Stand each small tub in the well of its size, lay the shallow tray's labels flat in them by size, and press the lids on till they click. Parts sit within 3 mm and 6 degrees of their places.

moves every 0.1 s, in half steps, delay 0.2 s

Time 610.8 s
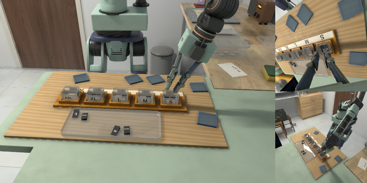C534 R528597407465594502591535476019e534498485

R456494461470590491500
R456496461472592492500
R454498460474594490500
R454500460474592490500
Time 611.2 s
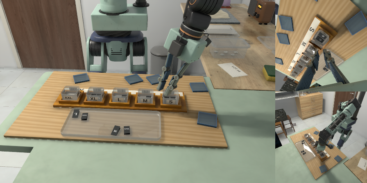C534 R520595400472596502563520425019e532499482

R454500460477594491500
R456502459478594489500
R455504457481596490500e473524468
R456506459484594490500e473528468
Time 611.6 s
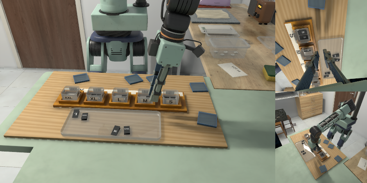C534 R509595390482598501489499401019e525502473

R457512460487594490500
R457518463488594489500
R459528466488598489500
R467536470491596489500
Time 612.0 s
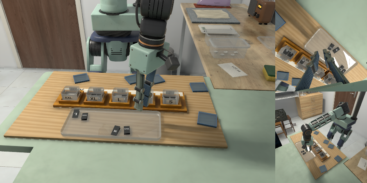C534 R501597382490599501433494426019e520507467

R478540479495584491500
R490532490496560493500
R497520497496536495500e502514496
R500508500499514498500
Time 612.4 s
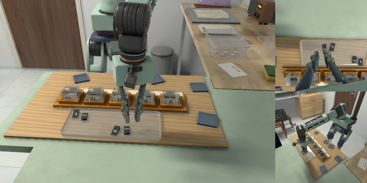C534 R494605377499600500401499488019e512514460

hold
hold
hold
R500516500500498500506
R501530502
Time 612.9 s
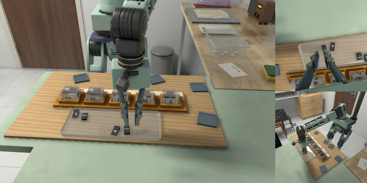C534 R494606377500600500400499494019e512515460

R500528500
R502514499
R507506499
R512502498
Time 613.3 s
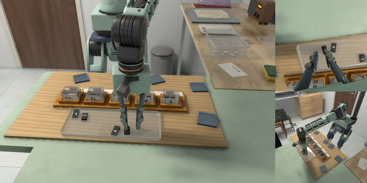C534 R494611377499600500400499493025e512518460

R514502499
R513502497
R509496498
R502492499
